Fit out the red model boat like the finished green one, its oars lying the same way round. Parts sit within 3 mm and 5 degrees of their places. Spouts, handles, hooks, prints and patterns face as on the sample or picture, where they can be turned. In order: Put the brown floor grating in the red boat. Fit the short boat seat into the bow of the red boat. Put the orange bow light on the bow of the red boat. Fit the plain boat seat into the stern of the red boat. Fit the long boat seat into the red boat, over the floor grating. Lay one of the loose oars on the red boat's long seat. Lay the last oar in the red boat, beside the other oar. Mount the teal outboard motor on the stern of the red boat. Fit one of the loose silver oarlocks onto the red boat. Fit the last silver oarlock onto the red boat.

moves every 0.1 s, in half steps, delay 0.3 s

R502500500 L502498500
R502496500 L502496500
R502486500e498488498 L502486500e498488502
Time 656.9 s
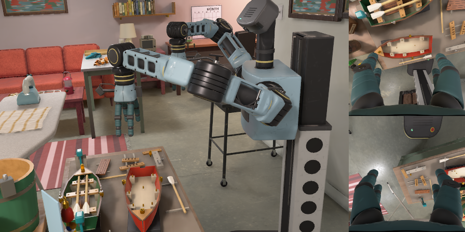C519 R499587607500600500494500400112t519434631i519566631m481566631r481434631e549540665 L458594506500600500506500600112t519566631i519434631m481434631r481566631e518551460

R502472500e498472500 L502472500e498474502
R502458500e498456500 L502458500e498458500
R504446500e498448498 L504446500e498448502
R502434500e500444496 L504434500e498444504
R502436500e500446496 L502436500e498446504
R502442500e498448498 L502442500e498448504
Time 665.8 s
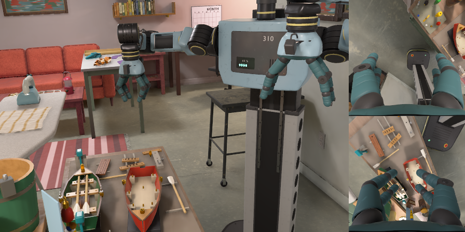C519 R458585548500600500596500472037t519473631i519527631m481527631r481473631e464545622 L562553431500600500415500553112t519566631i519434631m481434631r481566631e631510461

R443600558500488502500
R438592564500488502500
R430582569500488502500
R427578573500488502500
R425574576500488502500
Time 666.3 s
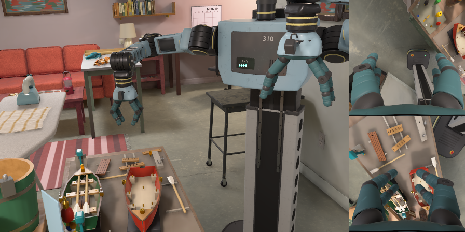C519 R448609557501600500598499481037t519473631i519527631m481527631r481473631e470549629 L562553431500600500415500553112t519566631i519434631m481434631r481566631e631510461

R425572576500488502500e498486500
R425574574500488502500e487476491
R426578571500488502500e474472476
R430586567500486502500e465472465
R437590560500488502500e455478450
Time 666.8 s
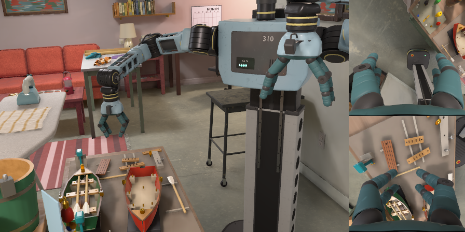C519 R432626572501600500600499491037t519473631i519527631m481527631r481473631e473549632 L562553431500600500415500553112t519566631i519434631m481434631r481566631e631510461

R452590547500488502500e454488444
R467582531500492502500
R483556516500494504500
hold
hold
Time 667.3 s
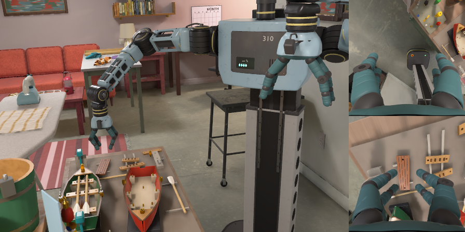C519 R418645585501600500600499500037t519473631i519527631m481527631r481473631e466544624 L562553431500600500415500553112t519566631i519434631m481434631r481566631e631510461

hold
R500498500
R500498500
R500508498
R502526498498500500500
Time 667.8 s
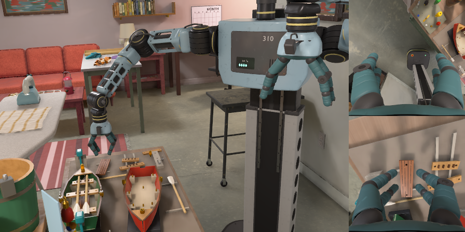C519 R416651586500600501600500502037t519473631i519527631m481527631r481473631e463545619 L562553431500600500415500553112t519566631i519434631m481434631r481566631e631510461

R502540498
R502548498
R500542498498500500500
R502534500
R502520502
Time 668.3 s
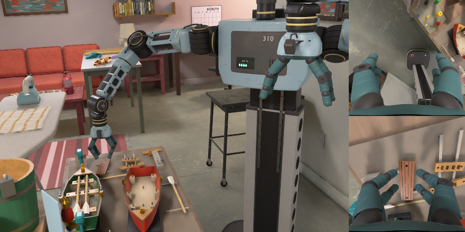C519 R416657585500600500600500502037t519473631i519527631m481527631r481473631e461546615 L562553431500600500415500553112t519566631i519434631m481434631r481566631e631510461

hold
hold
hold
hold
hold
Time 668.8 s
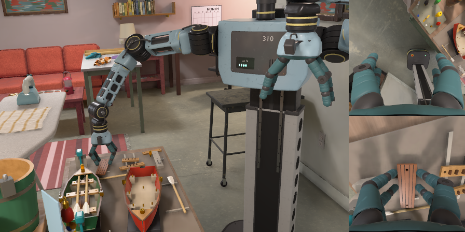C519 R416661585500600499600500502037t519473631i519527631m481527631r481473631e459548611 L562553431500600500415500553112t519566631i519434631m481434631r481566631e631510461

R502498498
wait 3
Rt500506500i500495500m500495500r500505500
hold
Ri500494500m500494500r500506500
Rt500503499i500496499m500496499r500504499
Rt500506498i500491497m500491497r500508497
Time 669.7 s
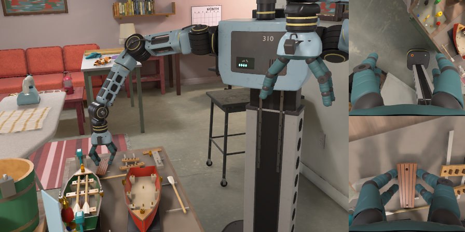C519 R416661585500600499600500502034t519475631i519526631m481525631r481475631e459548611 L562553431500600500415500553112t519566631i519434631m481434631r481566631e631510461

hold
Rt500507498i500490497m500490497r500510497
Rt500506499i500492498m500492498r500508498
Rt500506498i500491497m500491497r500510497
Rt500507498i500489497m500489497r500511497
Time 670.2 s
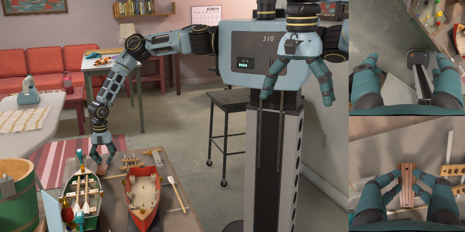C519 R416661585500600499600500502022t519481630i519519630m481519630r481481630e459548611 L562553431500600500415500553112t519566631i519434631m481434631r481566631e631510461

Ri500488496m500488496r500512496
R504492498t500508498i500486496m500486496r500513496
R505474493t500509497i500485495m500485495r500515495
R514454479500500500500t500510496i500484494m500484494r500516494
R528436459t500511496i500483493m500483493r500517493
R544428439500498500500t500512496i500481493m500481493r500519493
R551424425t500513495i500480492m500480492r500520492
R554424416500496500500
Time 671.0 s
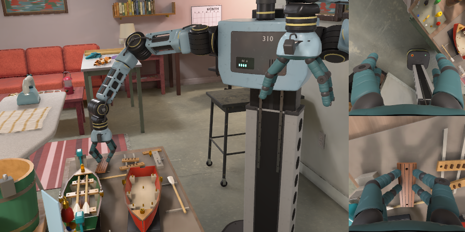C519 R417657583500600499600500502021t519481630i519519630m481519630r481481630e460547614 L561553431500600500415500553112t519566631i519434631m481434631r481566631e631510461

R556424412
R560428410
R563434406500498498500
R565448401
R567464397500496498500
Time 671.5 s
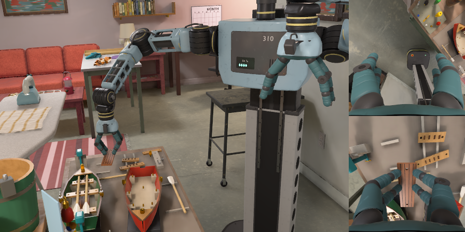C519 R429639564499600499600501504021t519481630i519519630m481519631r481481630e464543621 L562553431500600500415500553112t519566631i519434631m481434631r481566631e631510461

R568482395
R570494393
R570506393500498500500
R570516395498496500500
R568526397
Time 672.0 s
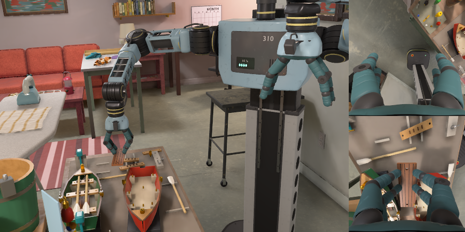C519 R444632543500600500600500506021t519481630i519519630m481519631r481481630e459544610 L562553431500600500415500553112t519566631i519434631m481434631r481566631e631510461

R569534399
R563538406500498498500
R556536416
R542526438498498500500
R525514465
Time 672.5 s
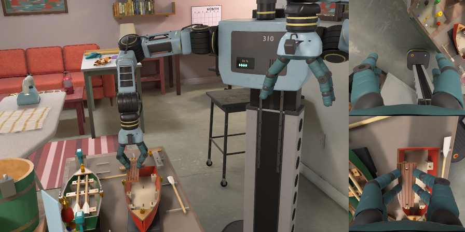C519 R457637523500600500600500508021t519481630i519519630m481519631r481481630e455547593 L562553431500600500415500553112t519566631i519434631m481434631r481566631e631510461

R511504489
hold
hold
hold
hold
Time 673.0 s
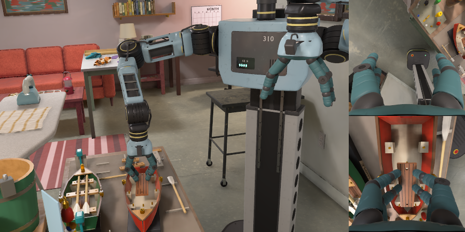C519 R464642512500600500600500509021t519481630i519519630m481519631r481481630e455550580 L562553431500600500415500553112t519566631i519434631m481434631r481566631e631510461

hold
hold
R500498504
hold
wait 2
R502514500
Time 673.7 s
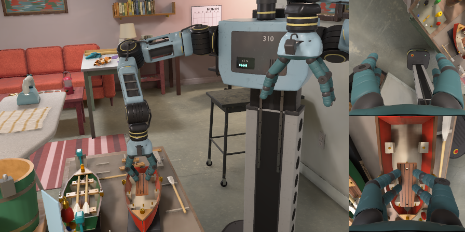C519 R464642513500600499600500509021t519481630i519519630m481519631r481481630e455550580 L562553431500600500415500553112t519566631i519434631m481434631r481566631e631510461

R502526500502498500500
R502536500
R502536500
R502530502
R502520502
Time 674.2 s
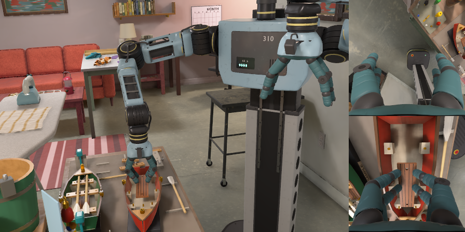C519 R464644513500600500600500509021t519481630i519519630m481519631r481481630e455551579 L562553431500600500415500553112t519566631i519434631m481434631r481566631e631510461

R502514502
R500512502
R500512502
R500512502
R502512500
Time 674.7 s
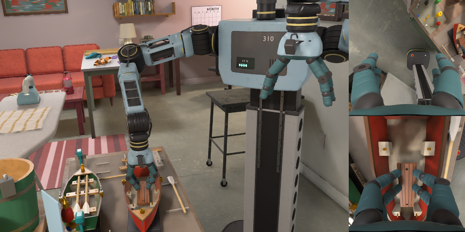C519 R464650513500600500600500509021t519481630i519519630m481519631r481481630e456554577 L562553431500600500415500553112t519566631i519434631m481434631r481566631e631510461

R502512502
hold
hold
hold
hold
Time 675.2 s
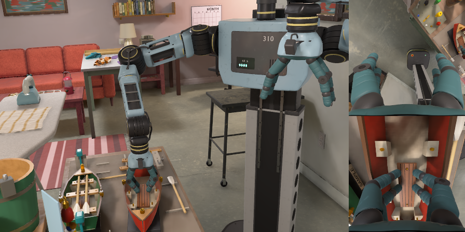C519 R464653512500600500600500509021t519481630i519519630m481519631r481481630e456555576 L562553431500600500415500553112t519566631i519434631m481434631r481566631e631510461

R500496502t500509497i500486495m500486495r500514495
R500494502t500501500i500496499m500496499r500503499
R502492502t500495501i500504501m500504501r500496501
R502480502t500494501i500505501m500506501r500494501
R500464504t500494501i500506501r500493501
R497444514500496500500t500497500i500504500m500504500r500496500
R493434533500488500500m500501500
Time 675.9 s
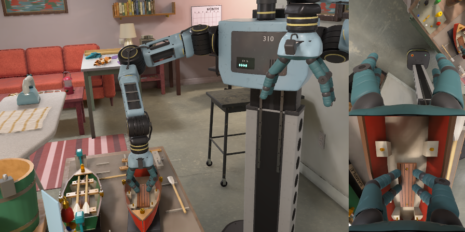C519 R464652513500600500600500509024t519480631i519520630m481519631r481481630e456555576 L562553431500600500415500553112t519566631i519434631m481434631r481566631e631510461

R484446566500466500500
R477466601500446500500
R472486623500432500500
R470494631500426500500t500501500
R469500634502426500500i500499500
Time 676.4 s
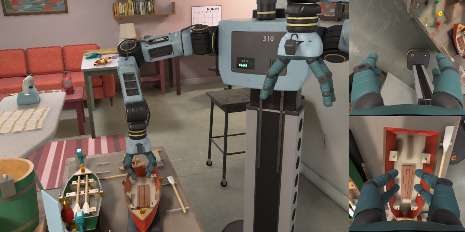C519 R462641519500600500598500521033t519475631i519525631m481524631r481476631e455550585 L562553431500600500415500553112t519566631i519434631m481434631r481566631e631510461

R469500634502426500500
R469500634502426500500
R471502633502424500500
R470510631502424500500e556484585
R470520629500424500500
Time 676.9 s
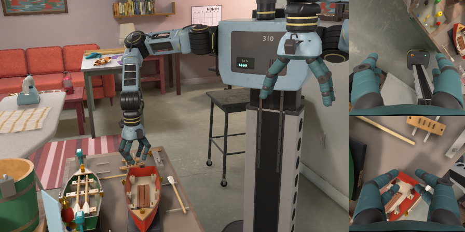C519 R455640547500600500573500568032t519476631i519524631m481524631r481476631e459545610 L562553431500600500415500553112t519566631i519434631m481434631r481566631e631510461

R470532625500426500500
R472540623500426502500
R474542611502432502500
R479536596502442502500
R488524561502462502500
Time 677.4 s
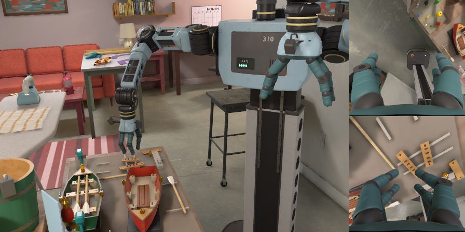C519 R447645575501600500526500597031t519476631i519524631m481524631r481476631e470542629 L562553431500600500415500553112t519566631i519434631m481434631r481566631e631510461

R495510531
R501502510500494500500
hold
hold
hold
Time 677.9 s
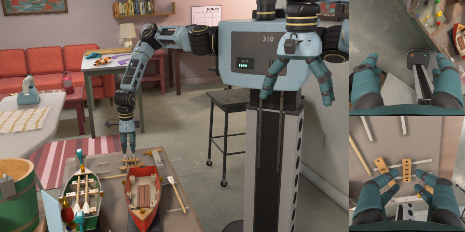C519 R443651590500600501494499600031t519476631i519524631m481524631r481476631e473539633 L562553431500600500415500553112t519566631i519434631m481434631r481566631e631510461

R502508500t500504500i500496500m500495500r500504500
R502520500
R504528500t500504500i500496500m500495500r500504500
R502528500t500503500i500497500m500497500r500504500
R504528500t500503499i500495499m500494498r500505499
R502528500t500501500i500498500m500499500r500502500
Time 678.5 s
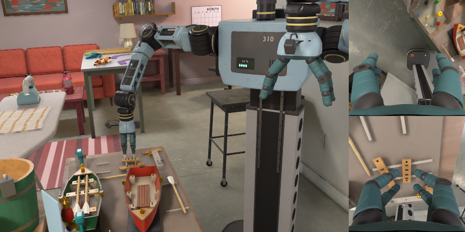C519 R443653590500600500493500600025t519480631i519521631m481520631r481478631e471540631 L562553431500600500415500553112t519566631i519434631m481434631r481566631e631510461

R504530500t500505499i500492498m500491497r500507498
R502528502t500499501i500501501m500501501r500499501
R502518500t500504499i500493498m500493498r500507498
Rt500498501i500503501m500504501r500498501
R502502502i500503501r500498501
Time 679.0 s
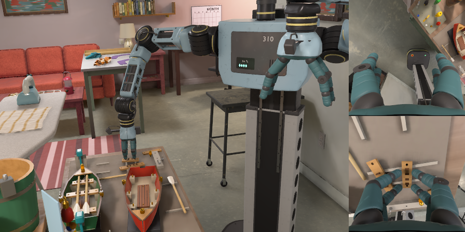C519 R443659590500600500493500600018t519483630i519517630m481516630r481483630e468542628 L562553431500600500415500553112t519566631i519434631m481434631r481566631e631510461

Rm500506502
hold
Rm500502500
R502498500i500495500m500495500
hold
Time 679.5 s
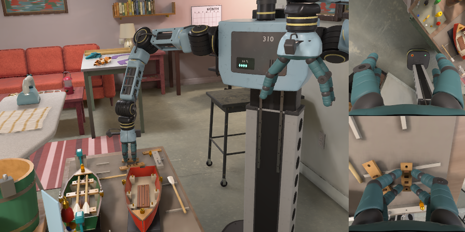C519 R443661590500600500493500600018t519483631i519517631m481517631r481483631e467543626 L562553431500600500415500553112t519566631i519434631m481434631r481566631e631510461

R502498500
Rt500501500i500499500m500499500r500501500
Rt500507498i500493497m500493497r500510497
hold
Ri500492497m500492497
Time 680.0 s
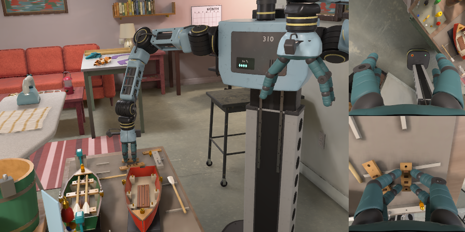C519 R443661590500600500493500600016t519482631i519514631m481514631r481482631e467543626 L562553431500600500415500553112t519566631i519434631m481434631r481566631e631510461

Rt500504499i500493498m500493498r500506498
Rt500504498i500492497m500492497r500507497
Rt500505499i500491497m500491497r500509497
Rt500506498i500490496m500490496r500510496
Rt500507497i500489495m500489495r500511495
R502498500t500508497i500488494m500488494r500513495
R503482494i500486493m500486493r500514494
R506464481t500509496i500485493m500485493r500515493
R511448451t500510495i500484492m500484492r500516492
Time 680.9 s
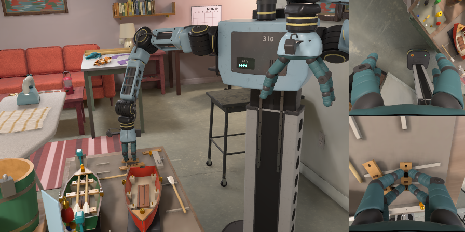C519 R443661590500600500493500600006t519487630i519510630m481510630r481488630e467543626 L562553431500600500415500553112t519566631i519434631m481434631r481566631e631510461

R518440420t500511495i500483491m500483491r500518492
R522438395t500512495i500482491m500482491r500519491
R523438385
R525440381
R525442379498498500500
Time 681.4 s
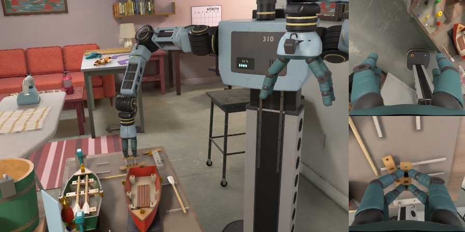C519 R445652581500600500493500600006t519487630i519510630m481510630r481488630e469541628 L562553431500600500415500553112t519566631i519434631m481434631r481566631e631510461

R527444379
R526450377
R528462373
R528474369
R527484367
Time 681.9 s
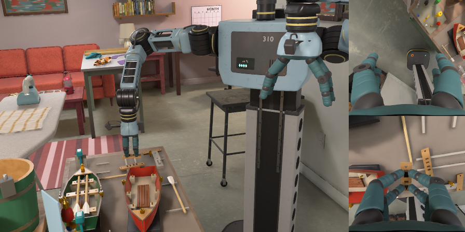C519 R452639553500600500493500600006t519487630i519510630m481510630r481488630e462544617 L562553431500600500415500553112t519566631i519434631m481434631r481566631e631510461

R527492367500498500500e468514378
R528498369
R528504369
R530510369
R530514369
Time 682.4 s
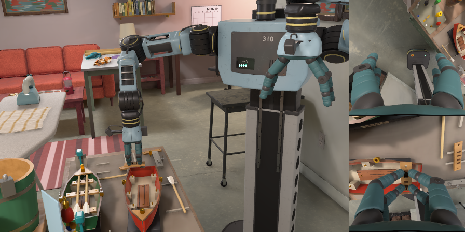C519 R457636527500600500492500600006t519487630i519510630m481510630r481488630e455548599 L562553431500600500415500553112t519566631i519434631m481434631r481566631e631510461

R530518369
R526522371
R525522383498498500500
R521518402
R514510436
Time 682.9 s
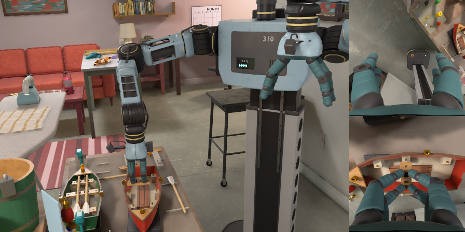C519 R464639495500600501492499600006t519487630i519510630m481510630r481488630e458554565 L562553431500600500415500553112t519566631i519434631m481434631r481566631e631510461

hold
hold
hold
hold
R500500502
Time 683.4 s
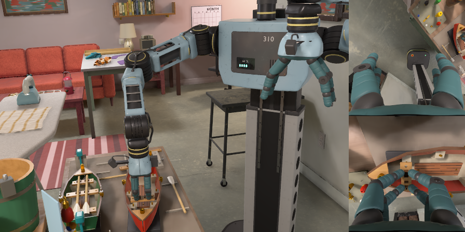C519 R468642482500600501491499600006t519487630i519510630m481510630r481488630e464557553 L562553431500600500415500553112t519566631i519434631m481434631r481566631e631510461

R500504502
R500510504498502502500
R498514504
R498514504
R500512502
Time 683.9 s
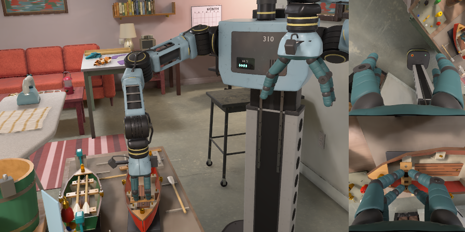C519 R467642482500600500491500600006t519487630i519510630m481510630r481488630e464557553 L562553431500600500415500553112t519566631i519434631m481434631r481566631e631510461

R502512502
R502508502
hold
hold
hold
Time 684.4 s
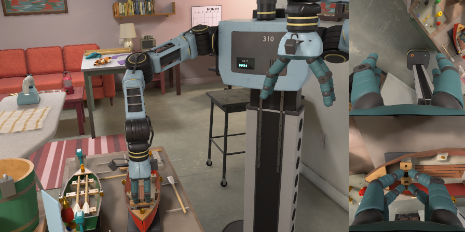C519 R467645482499600500492500600006t519488630i519510630m481510630r481488630e465558552 L562553431500600500415500553112t519566631i519434631m481434631r481566631e631510461

R500500502
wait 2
R500506502
R500512502
R500516502
R500516502
hold
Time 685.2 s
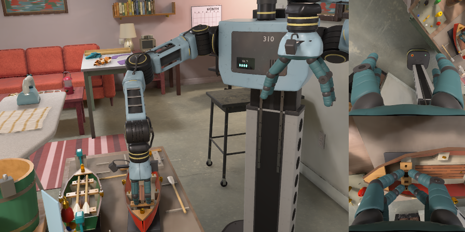C519 R467646482499600500492500600006t519488630i519510630m481510630r481488630e465559552 L562553431500600500415500553112t519566631i519434631m481434631r481566631e631510461

hold
R500506502
R500502502
R500500502
hold
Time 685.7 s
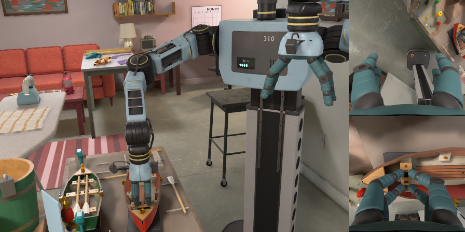C519 R467647482500600500492500600006t519487630i519510630m481510630r481488630e466560552 L562553431500600500415500553112t519566631i519434631m481434631r481566631e631510461

hold
R500498502
Rt500508497i500487494m500487494r500514494
R500496502t500501500i500498499m500498499r500503499
R500492502t500496501i500507501m500506501r500496501
R501476508t500495501i500508501m500508501r500495501
R502462520t500494501i500509501m500509501r500494501
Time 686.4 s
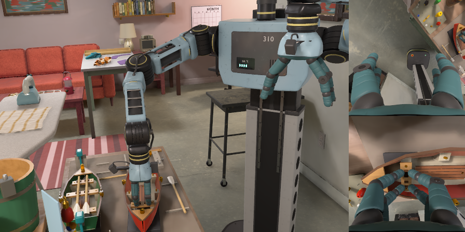C519 R467647482500600500492500600006t519487630i519510630m481510630r481488630e466559552 L562553431500600500415500553112t519566631i519434631m481434631r481566631e631510461

R503458552500498500500t500497501i500504501m500505501r500496501
R504464586t500499500m500501500
R505476614500496500500
R506486630500496500500
R507494636500496500500e475474617
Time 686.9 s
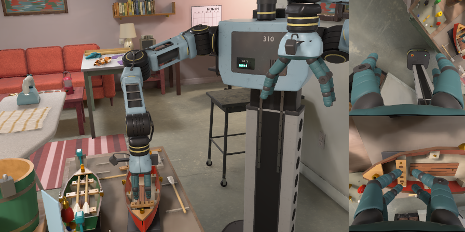C519 R467641487499600499491501600020t519482631i519518631m481518631r481482631e462556556 L562553431500600500415500553112t519566631i519434631m481434631r481566631e631510461

R507498636502496498500
R507500636502496498500
R507502636502496498500
R507502636502494500500
R507502638
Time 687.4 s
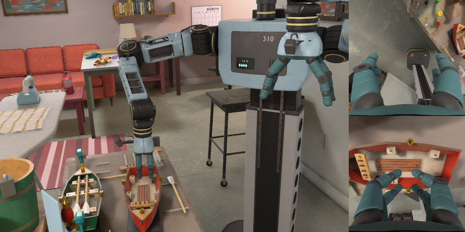C519 R467638514499600498489501599019t519482631i519518631m481518631r481482631e455551580 L562553431500600500415500553112t519566631i519434631m481434631r481566631e631510461

R507502636502496500500
R507502636502496500500
R509500634502496500500
R509500634502496500500
R509502634502496500500
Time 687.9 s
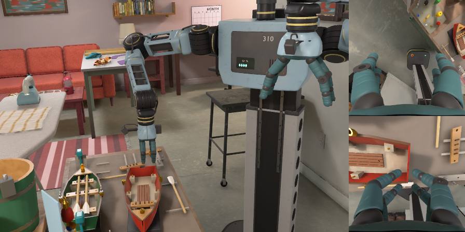C519 R468639543499600498485501599019t519482631i519518631m481518631r481482631e458547607 L562553431500600500415500553112t519566631i519434631m481434631r481566631e631510461

R507506634502496500500e579462593
R507516632502494500500
R506526628
R508538626500496500500
R508546622500496500500e541472526
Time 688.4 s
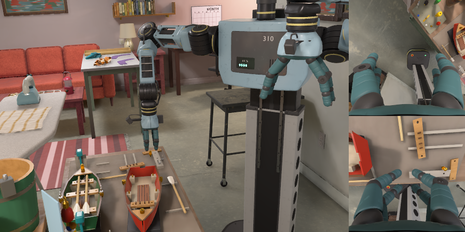C519 R468640575499600499482501598019t519482631i519518631m481518631r481482631e475537635 L562553431500600500415500553112t519566631i519434631m481434631r481566631e631510461

R506548610e528482517
R505542594502496500500e517490510
R504526560e509496505
R503512530e502496502
hold
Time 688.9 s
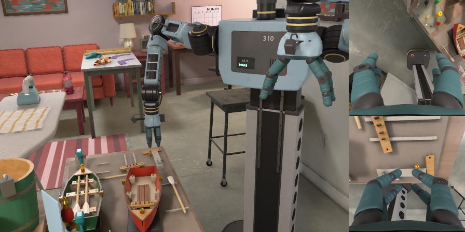C519 R469649598499600498479501598019t519482631i519518631m481518631r481482631e483532641 L562553431500600500415500553112t519566631i519434631m481434631r481566631e631510461

hold
hold
hold
R500524500r500501500
R498546498e453526468
R498554498502500500500e442528459
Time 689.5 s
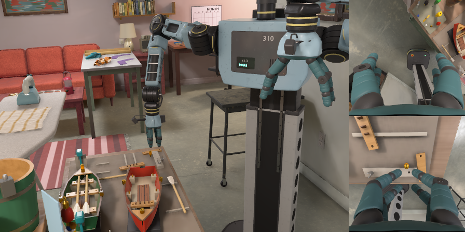C519 R469651603499600499478501598019t519482631i519518631m481518631r481482631e484531642 L562553431500600500415500553112t519566631i519434631m481434631r481566631e631510461

R500544498
R502526500
hold
hold
hold
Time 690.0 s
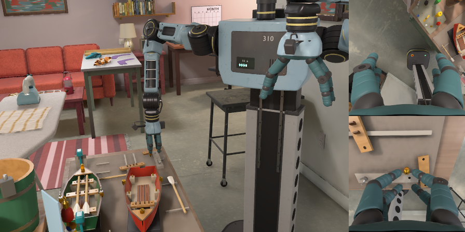C519 R468660603499600500478500598019t519482631i519518631m481518631r481483631e475536635 L561553431500600500415500553112t519566631i519434631m481434631r481566631e631510461

hold
hold
hold
Rt500505500i500494500m500496500r500505500
hold
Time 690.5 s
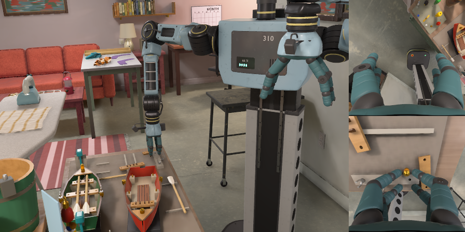C519 R468661603499600500478500598019t519482631i519518631m481518631r481483631e475536635 L562553431500600500415500553112t519566631i519434631m481434631r481566631e631510461

Rm500496500r500505500
Rt500505500i500494500m500496500r500505500
Rt500500501i500499500m500496500r500505500
Rt500499500m500496500r500505500
Rm500496500r500505500
